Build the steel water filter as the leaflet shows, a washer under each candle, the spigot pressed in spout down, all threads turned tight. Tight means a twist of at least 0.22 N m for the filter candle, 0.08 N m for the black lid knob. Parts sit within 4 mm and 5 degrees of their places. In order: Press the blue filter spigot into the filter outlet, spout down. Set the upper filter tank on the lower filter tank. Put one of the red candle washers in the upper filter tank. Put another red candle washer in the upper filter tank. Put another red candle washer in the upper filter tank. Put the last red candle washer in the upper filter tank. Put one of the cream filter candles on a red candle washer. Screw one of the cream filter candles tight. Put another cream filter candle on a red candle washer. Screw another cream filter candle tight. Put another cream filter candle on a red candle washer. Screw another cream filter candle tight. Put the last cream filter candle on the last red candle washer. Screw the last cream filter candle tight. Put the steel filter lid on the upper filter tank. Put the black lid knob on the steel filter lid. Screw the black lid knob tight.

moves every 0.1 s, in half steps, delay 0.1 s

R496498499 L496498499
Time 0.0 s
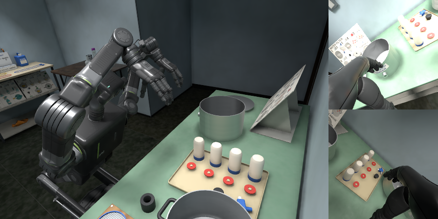C529 R488575412500600500589500455096t515488623i521606624m504606625r487607622l472604602e428561362 L500595494500600500411500545096t515512623i521394624m504394625r487393622l472396602e447589563

Rm500498500
Ri498500500m500481499r500489501l500498501
Ri496500500m500456485r500458494l502476507
Ri495500500m502445462r502437467l506446496
Rm502460457r503451448l507440468
Ri498500500m502484470l505463455
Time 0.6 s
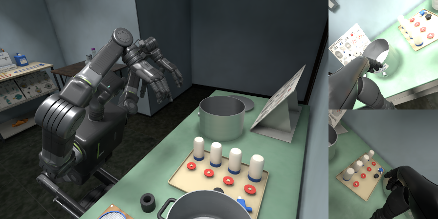C529 R488575412500600500589500455075t515488623i517605624m505552598r489549601l476561605e428561362 L500595494500600500411500545096t515512623i521394624m504394625r487393622l472396602e447589563

Rm501496488l501490466
Rm500499494l500500486
Rm500500495r500500495l500501494
hold
Li501500500r500511501l500502501
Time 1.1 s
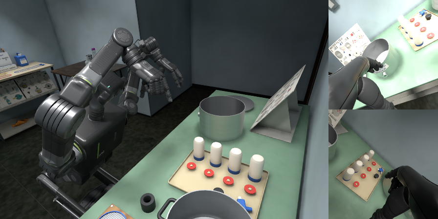C529 R488575412500600500589500455072t515488623i515605624m506544575r490540568l478539561e428561362 L500595494500600500411500545096t515512623i521394624m504394625r487393622l472396602e447589563

Li502500500m501500500r500542494l502524507
Li502500500m502500500r502563467l506554496
Lr503550448l507560468
Ll505537455
Ll501510466
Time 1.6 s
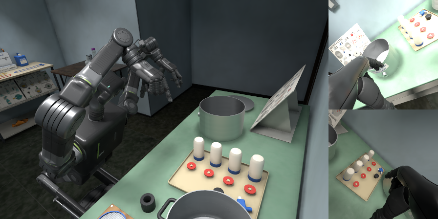C529 R488575412500600500589500455072t515488623i515606624m506544574r490540566l479539560e428561362 L500595494500600500411500545096t515512623i523394624m506394625r490460580l478459585e447589563

Ll500500486
Lr500499495l500499494
R496490499 L496490499
R492476501500500498500e504486503 L494476501500500498500r500500498e501484504
R489458504e501470504 L491460503r500500499e498466510
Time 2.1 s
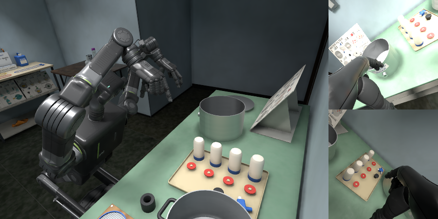C529 R488574412500600500589500455072t515488623i515606624m506544574r490540566l479539560e428560363 L500595494500600500411500545096t515512623i523394624m506394625r490460567l478461560e447588563

R487444504498500498500e497456508 L490446502498500498500e496448512
R492438501e496452512 L492438501e493436507
R496444497e495454509 L496442499e491436505
R500452498e493456507 L500452498e491440505
R500458498e493458505 L500458498e493446507
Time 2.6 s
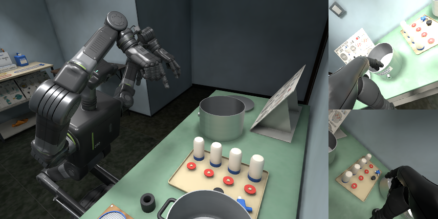C529 R486560413501600499589499455072t515488623i515606624m506544574r490540566l479539560e426549365 L498581495501600499411501545096t515512623i523394624m506394625r490460566l479461560e444573565

R500456498e493456507 L500454498e493444507
R498458498e491458505 L498456498e493444507
R500456498e493458505 L499454496e493444505
R501458496e493458505 L501456496e495444503
R503462494e495460505 L503460496e497446504
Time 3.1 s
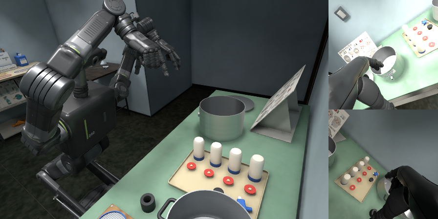C529 R487549413501600499590499455072t515488623i515606624m506544574r490540566l479539560e424538367 L499570494501600499411501545096t515512623i523394624m506394625r490460566l479461560e443558566

R505472495502500500500e496464499 L505470497502500500500e501452506
R505486495e502480498 L503484496e505470505
R503498496 L503496496
R503502496500500502500
hold
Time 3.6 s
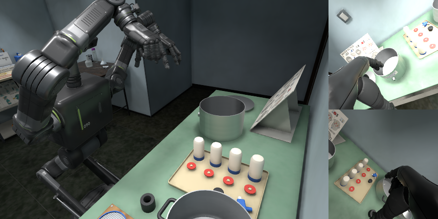C529 R488546412500600500590500455072t515488623i515606624m506544574r490540566l479539560e424534366 L500566494500600500411500545096t515512623i523394624m506394625r490460566l479461560e443551566

R496496497500500500500
R494496499 L496496499500500500500
B500500502
B499499513
B498498530
